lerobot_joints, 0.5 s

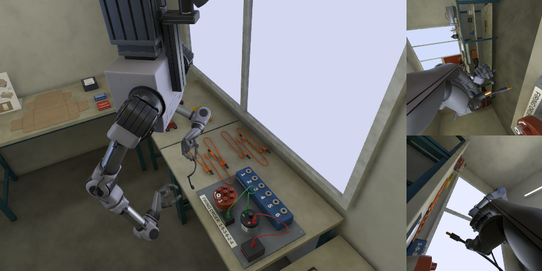R joints -38 7 72 120 -95 134, 48 -60 942, 81 58 9, -57 76 31, 29, tips 15 24 124, 22 69 125, 5 69 125, -11 40 66, -27 38 59. L joints -47 18 116 -100 84 -2, 102 78 1052, 43 -74 -51, 87 50 0, 8, tips 14 -35 124, 21 -58 126, 5 -58 124, -12 -43 56, -28 -41 51. Torso joints 758. Base. Camera 416 -835 1983, -21 74 -64, 97 22 -6
{"right_j1.pos": -38.3, "right_j2.pos": 7.1, "right_j3.pos": 71.8, "right_j4.pos": 120.1, "right_j5.pos": -94.6, "right_j6.pos": 134.4, "right_grip.pos": 31, "right_thumb_x.pos": 14.6, "right_thumb_y.pos": 24.5, "right_thumb_z.pos": 124.3, "right_index_x.pos": 22.4, "right_index_y.pos": 69.0, "right_index_z.pos": 125.3, "right_middle_x.pos": 5.0, "right_middle_y.pos": 68.8, "right_middle_z.pos": 124.8, "right_ring_x.pos": -11.3, "right_ring_y.pos": 40.2, "right_ring_z.pos": 66.0, "right_little_x.pos": -27.0, "right_little_y.pos": 37.5, "right_little_z.pos": 59.3, "left_j1.pos": -47.1, "left_j2.pos": 18.1, "left_j3.pos": 116.0, "left_j4.pos": -100.3, "left_j5.pos": 83.6, "left_j6.pos": -1.7, "left_grip.pos": 8, "left_thumb_x.pos": 13.5, "left_thumb_y.pos": -35.5, "left_thumb_z.pos": 123.5, "left_index_x.pos": 21.4, "left_index_y.pos": -58.3, "left_index_z.pos": 126.1, "left_middle_x.pos": 5.0, "left_middle_y.pos": -58.3, "left_middle_z.pos": 124.1, "left_ring_x.pos": -11.8, "left_ring_y.pos": -42.6, "left_ring_z.pos": 55.5, "left_little_x.pos": -27.8, "left_little_y.pos": -40.6, "left_little_z.pos": 50.6, "t1.pos": 757.7, "forward.pos": 0.0, "left.pos": 0.0, "turn_left.pos": 0.0}

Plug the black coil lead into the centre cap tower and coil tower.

{"right_j1.pos": -38.3, "right_j2.pos": 7.2, "right_j3.pos": 71.9, "right_j4.pos": 120.1, "right_j5.pos": -94.6, "right_j6.pos": 134.4, "right_grip.pos": 30, "right_thumb_x.pos": 14.6, "right_thumb_y.pos": 24.4, "right_thumb_z.pos": 124.3, "right_index_x.pos": 22.1, "right_index_y.pos": 69.1, "right_index_z.pos": 125.3, "right_middle_x.pos": 5.0, "right_middle_y.pos": 68.8, "right_middle_z.pos": 124.8, "right_ring_x.pos": -11.5, "right_ring_y.pos": 40.1, "right_ring_z.pos": 65.7, "right_little_x.pos": -27.4, "right_little_y.pos": 37.9, "right_little_z.pos": 58.6, "left_j1.pos": -47.1, "left_j2.pos": 18.1, "left_j3.pos": 116.0, "left_j4.pos": -100.2, "left_j5.pos": 83.6, "left_j6.pos": -1.8, "left_grip.pos": 0, "left_thumb_x.pos": 17.0, "left_thumb_y.pos": -55.6, "left_thumb_z.pos": 116.1, "left_index_x.pos": 20.4, "left_index_y.pos": -44.3, "left_index_z.pos": 121.0, "left_middle_x.pos": 5.0, "left_middle_y.pos": -51.5, "left_middle_z.pos": 121.1, "left_ring_x.pos": -11.6, "left_ring_y.pos": -42.6, "left_ring_z.pos": 55.5, "left_little_x.pos": -27.7, "left_little_y.pos": -40.7, "left_little_z.pos": 50.7, "t1.pos": 757.7, "forward.pos": 0.0, "left.pos": -0.1, "turn_left.pos": 0.0}
